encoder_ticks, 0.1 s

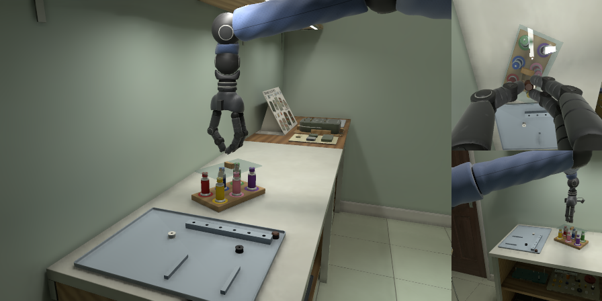R joints 118 59 -131 79 -75 16 -65, 793 -676 184, 2 0 -100, -99 14 -2, 8, tips 0 -15 176, 15 16 178, -15 15 178. Torso joints 702. Base. Camera 408 299 450, 36 -90 -26, -93 -37 -1
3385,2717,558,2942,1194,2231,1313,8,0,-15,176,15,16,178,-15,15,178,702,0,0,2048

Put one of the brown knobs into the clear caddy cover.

3388,2734,544,2929,1197,2230,1259,0,0,-11,175,15,12,177,-15,12,177,702,0,0,2048
